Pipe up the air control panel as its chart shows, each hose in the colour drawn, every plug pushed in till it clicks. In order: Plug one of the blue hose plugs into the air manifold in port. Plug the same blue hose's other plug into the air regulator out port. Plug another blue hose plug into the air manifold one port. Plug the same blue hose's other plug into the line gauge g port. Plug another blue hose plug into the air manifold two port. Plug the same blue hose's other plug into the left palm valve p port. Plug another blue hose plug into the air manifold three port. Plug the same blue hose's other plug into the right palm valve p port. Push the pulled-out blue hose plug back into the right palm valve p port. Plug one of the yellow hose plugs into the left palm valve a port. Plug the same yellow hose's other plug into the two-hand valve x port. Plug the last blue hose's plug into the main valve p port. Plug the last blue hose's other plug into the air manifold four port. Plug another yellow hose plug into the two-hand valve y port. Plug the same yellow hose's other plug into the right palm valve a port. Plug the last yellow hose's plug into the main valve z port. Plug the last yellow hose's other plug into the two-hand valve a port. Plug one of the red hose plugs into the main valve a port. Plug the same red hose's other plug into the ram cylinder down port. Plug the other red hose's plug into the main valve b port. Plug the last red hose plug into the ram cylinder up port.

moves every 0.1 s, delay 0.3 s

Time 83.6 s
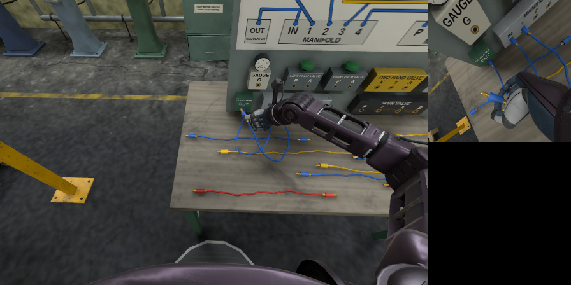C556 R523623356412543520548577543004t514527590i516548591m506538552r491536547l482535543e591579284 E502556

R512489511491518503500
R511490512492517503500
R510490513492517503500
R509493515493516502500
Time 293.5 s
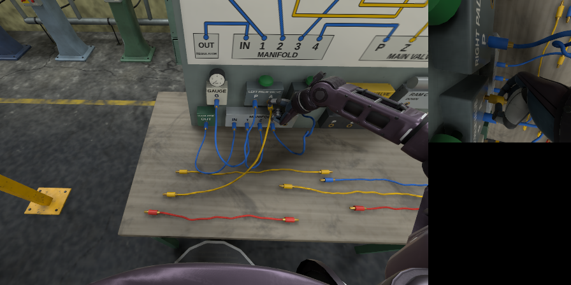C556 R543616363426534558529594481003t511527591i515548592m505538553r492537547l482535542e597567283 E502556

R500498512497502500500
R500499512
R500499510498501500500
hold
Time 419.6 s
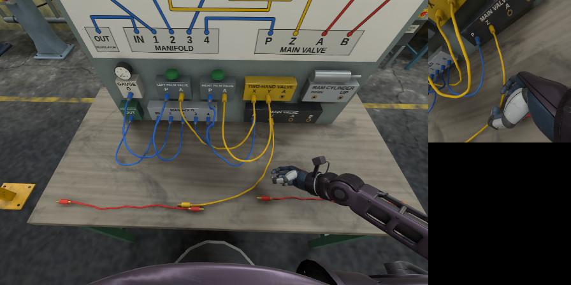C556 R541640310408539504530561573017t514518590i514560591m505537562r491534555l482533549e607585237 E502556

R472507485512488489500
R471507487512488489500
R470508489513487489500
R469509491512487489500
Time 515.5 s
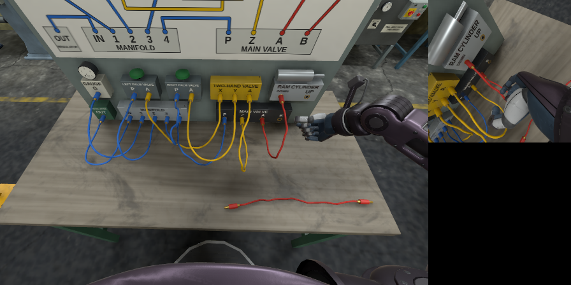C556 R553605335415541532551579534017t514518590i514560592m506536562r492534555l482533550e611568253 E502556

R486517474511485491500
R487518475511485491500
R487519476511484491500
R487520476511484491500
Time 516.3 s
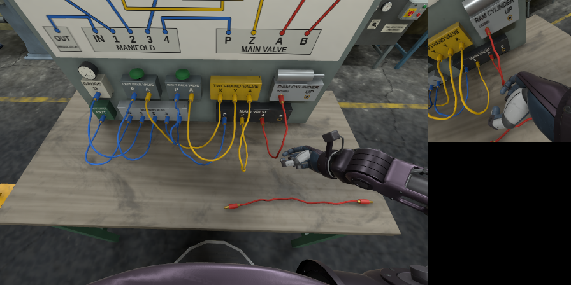C556 R544619314418556511543549576017t514518590i514560592m506536562r492534555l482533550e613564244 E502556

R485523481511485491500
R485524482511485491500
R485525484511485491500
R484526486511485491500
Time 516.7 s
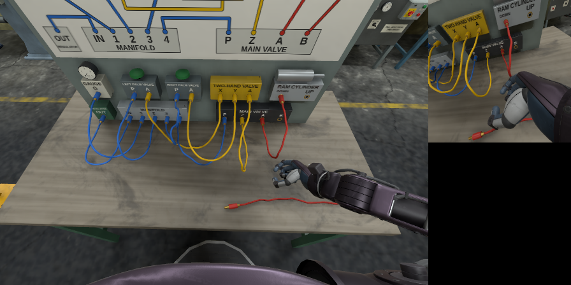C556 R538628305423564504531532590017t514518590i514560592m506536562r492534555l482533550e612568242 E502556

R482527490511485491500e492524502
R481528493511485491500
R478530496510485491500
R476530496509486492500
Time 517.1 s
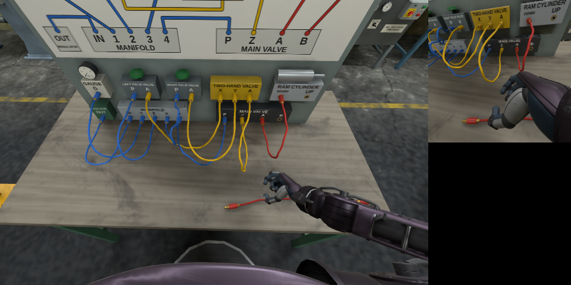C556 R533638298432573499514514598017t514518590i514560592m506536562r492534555l482533550e610576241 E502556

R483519498506491495500
hold
hold
R500500500
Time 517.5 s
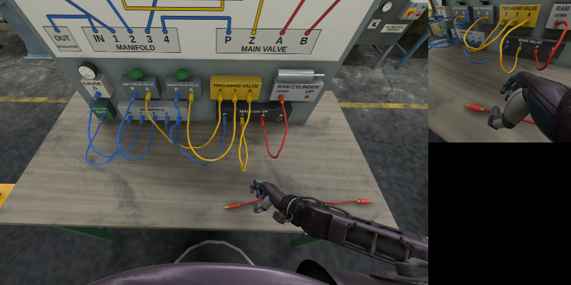C556 R525650296441581497494500600017t514518590i514560592m506536562r492534555l482533550e605588243 E502556

hold
R494504500
R483511498500499500500
R476517497500498500500
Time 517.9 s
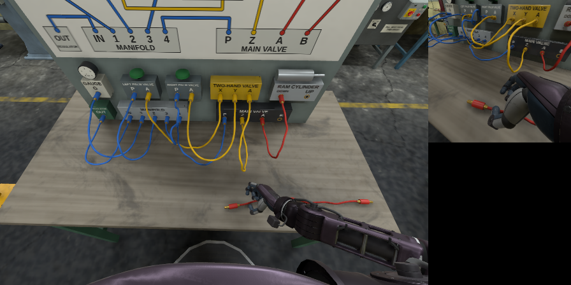C556 R523652295443582497491498600017t514518590i514560592m506536562r492534555l482533550e604590243 E502556

R477518498500498500500
R482517499
R489516499500499499500
R495512499
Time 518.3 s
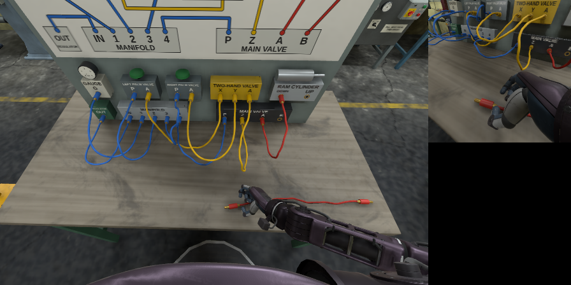C556 R517656295443582496489497599017t514518590i514560592m506536562r492534555l482533550e601595244 E502556

R498506499
hold
Rr500500501
Rt500505500i500495500
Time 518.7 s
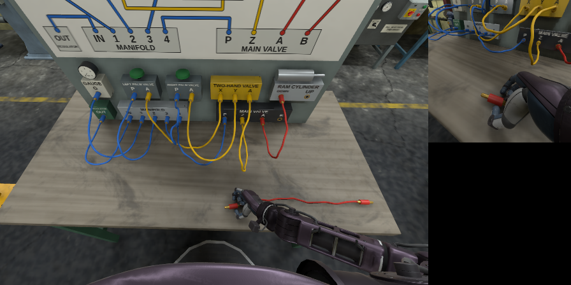C556 R514662294443582495488497599017t514518590i514560592m506536562r492534555l482533550e596601244 E502556

hold
Ri501495500
Ri501495500
Rt500497500i501495500
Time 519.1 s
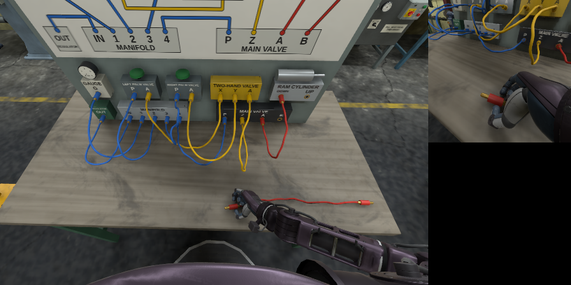C556 R513662294443582495488498599013t514521590i514558592m506536562r492534555l482533550e596601244 E502556

Ri501495500
Ri500495500
Ri500495500
Ri500495500
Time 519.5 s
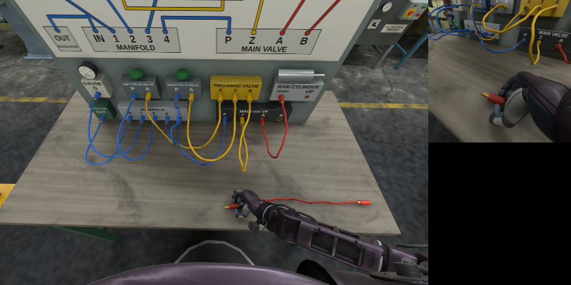C556 R513662294443582495488498599010t514521590i515551592m506536562r492534555l482533550e596601244 E502556

Rt500507498i501494496m500500499r500500499
Rt502517494i503487491m500500498r500500498l500500498
Rt503525488i505481484m500500497r500500498
Rt503525486i505479483m500500497r500500498l501500498
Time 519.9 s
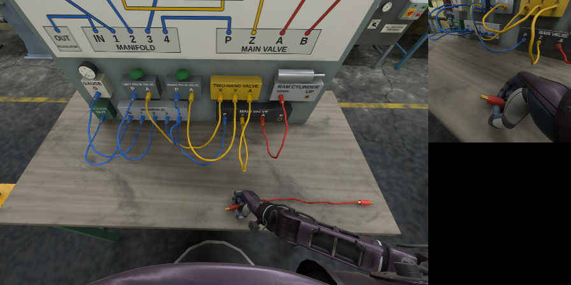C556 R513662294443582495488498599009t514520590i515546592m506536562r492534555l482533550e596601244 E502556

Rt503525485i505478482m500500497r500500498l501501498
Rm500500497r500500498
Rt504525484i506476481r500500498l500500498
Rt504525483i506476480m500500497r500500498l500500498
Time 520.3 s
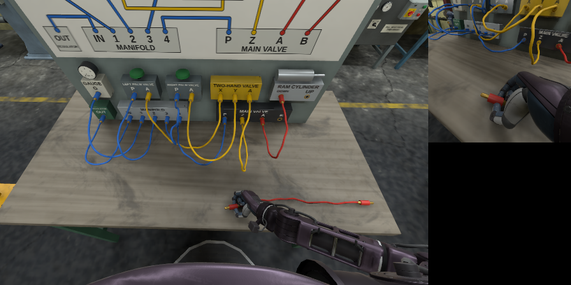C556 R513662294443582495488498599004t514525591i516546591m506536559r492534553l482533548e596601244 E502556

hold
R499491501499500501500i506475479m500500498r500500498l500500498
R499474501498499502500
R500458501495497504500
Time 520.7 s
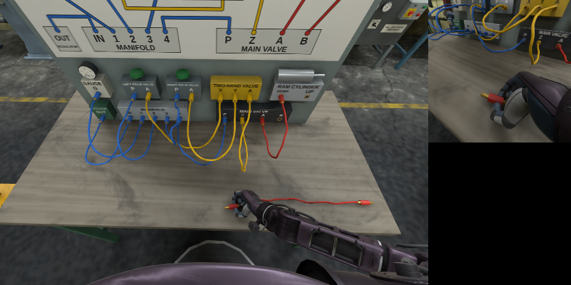C556 R513662294443582495488498599003t515526591i515547592m506536555r492534550l482534545e596601244 E502556

R502450500490495507500t503525483m500501499r500501499l500501499
R502446500487493509500e522453527
R502445501485492510500
R499445502484492511500
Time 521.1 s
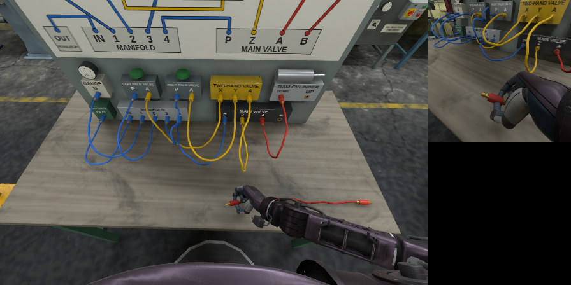C556 R513651294440580490486502599003t515526591i516547592m506536554r492534549l482534544e599596246 E502556

R493447502483492511500r500501499
R487449503483492511500
R481451503484492511500
R476453504484492511500
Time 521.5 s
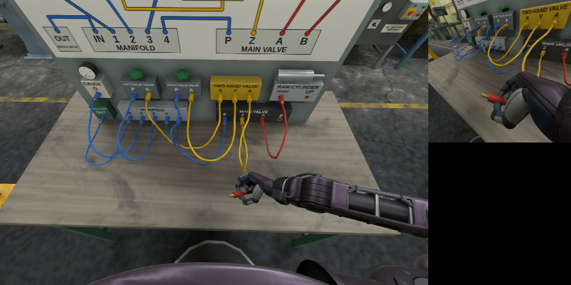C556 R514629293432567469475519595003t514526591i516547592m506537553r492535548l482535543e607579256 E502556

R470455504484492511500
R465457505483492512500
R462460506484492512500
R460460506484492511500
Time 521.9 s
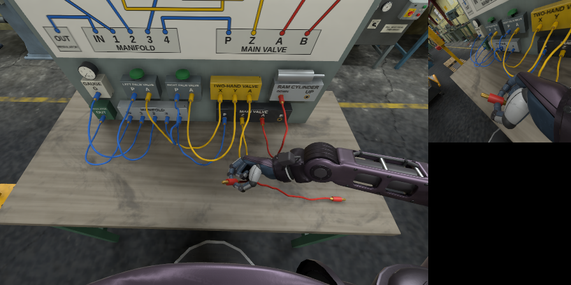C556 R506609294428547448461534585003t514526591i516547592m506537553r492535547l482535543e606570265 E502556

R459459505484492511500
R460459504484492511500
R460459504483493511500
R461458504483493511500e465506530
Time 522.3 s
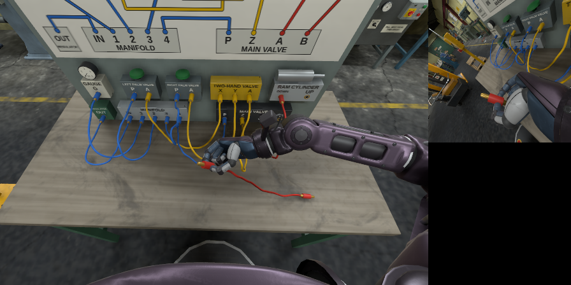C556 R491592296430523432446545571003t513526591i516547592m506537553r492535547l482535543e598572279 E502556

R463457504484493511500e464506527
R464456504484493511500e462505525
R465455504484493511500e460506522
R466455503484492511500e458505520
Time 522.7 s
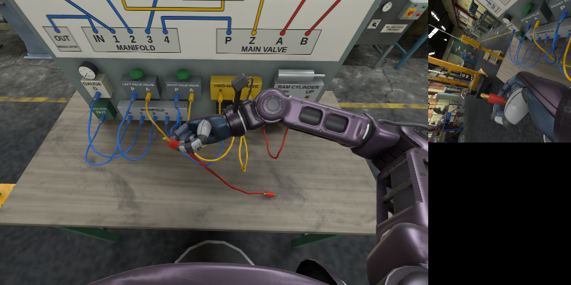C556 R476575297436496423432550553003t513526591i516547592m506537553r492535547l482535543e585575293 E502556

R465455503484492511500e454506518
R472465502487494509500t505525483r499501500e463507512
R485481501e479506505
hold
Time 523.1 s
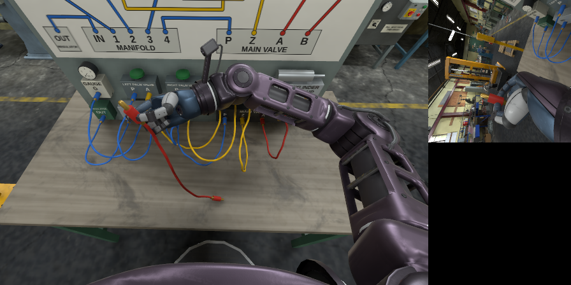C556 R463556299448470420420549534003t513526591i516547592m506537553r492535547l482535543e569577302 E502556

R500499499
hold
hold
hold
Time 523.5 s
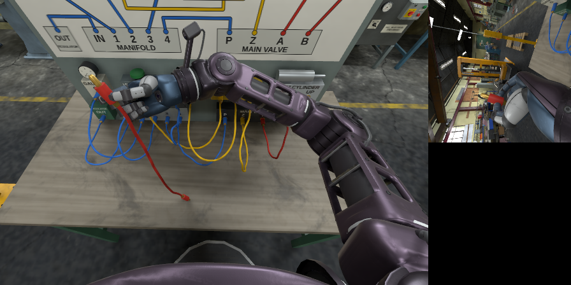C556 R458548300453460421415546527003t513526591i516547592m506537553r491536547l482535543e559578305 E502556

hold
R498501498
hold
hold
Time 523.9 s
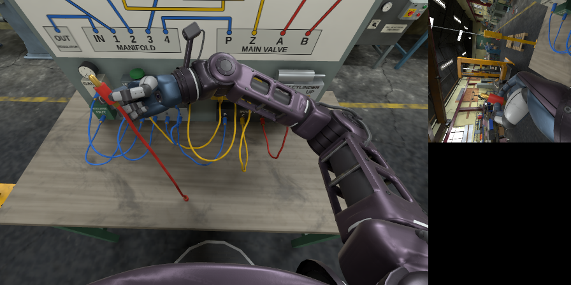C556 R458548300453460422416546527003t514526591i516547592m506537553r491536547l482535543e559578305 E502556

hold
hold
hold
R521501506496505497500
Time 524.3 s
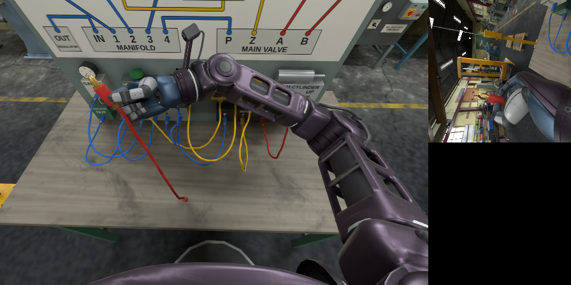C556 R458549300453460422416546527003t514526591i516547592m506537553r491536547l482535543e559579305 E502556

R543502512492510494500e546502481
R557503515490512493500
R558504514490512493500
R555507514490511493500
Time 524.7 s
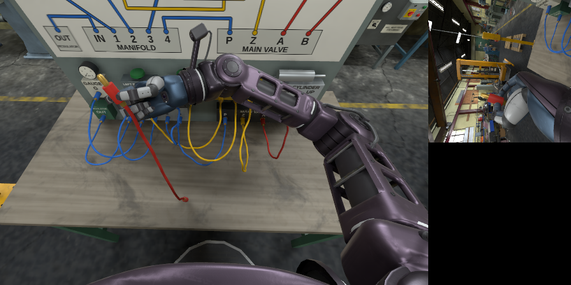C556 R463549302448458425418549529003t514526591i516547592m506537553r491536547l482535543e562578304 E502556

R553511514490511492500
R552515514490511493500
R552517513490512493500e536498459
R551519512490512493500
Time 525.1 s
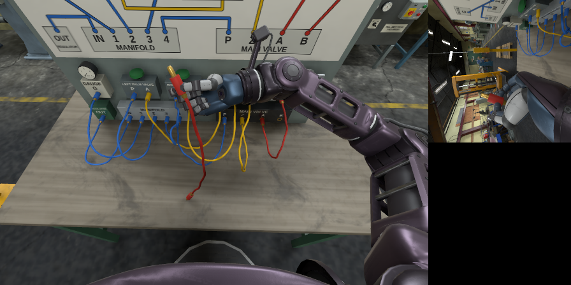C556 R485551308433455442429561534003t514526591i516547592m506537553r491536547l482535543e583577292 E502556

R550522512490512492500
R549524511490511492500
R548527511490512493500
R547529510490512493500
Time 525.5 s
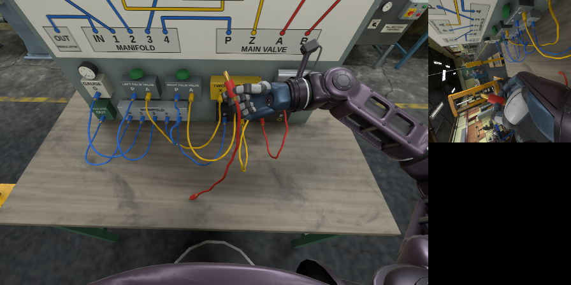C556 R506558314420455461442573536003t514526591i516547592m506537553r491536547l482535543e599576276 E502556

R545530509490512493500
R544533509490511492500
R542534508490511492500
R541537508489512492500
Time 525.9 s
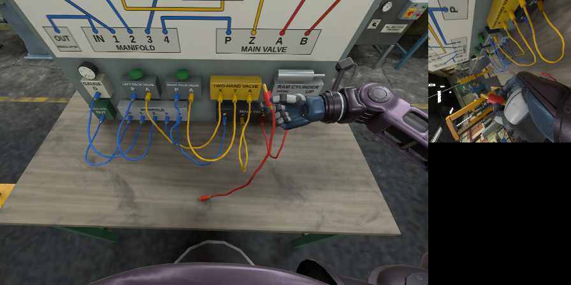C556 R525570320411459481455583533003t513526591i516547592m506537553r491536547l482535543e607571262 E502556

R539538508490512493500
R537539509490512493500
R535541511490512492500
R531542512490512492500
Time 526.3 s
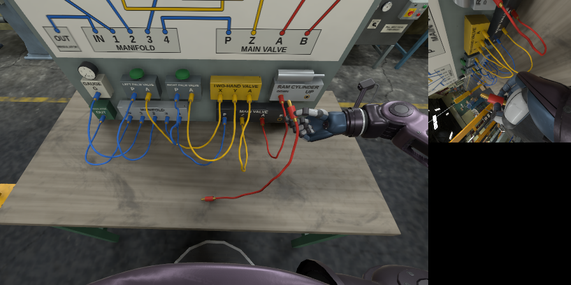C556 R542584324405468501469591527003t514526591i516547592m506537553r491536547l482535543e611567253 E502556

R529543513490512492500
R526545515490512492500
R523546517490512492500e495511511
R517545519490512493500
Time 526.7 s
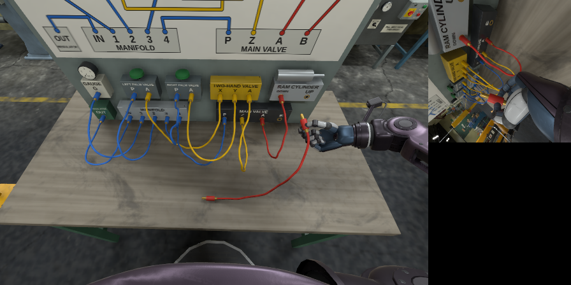C556 R557601329405478520482597518003t514526591i516547592m506537553r491536547l482535543e611567250 E502556

R512543521490512493500
R506543523490512492500
R502541526490512492500
R496537528491511493500
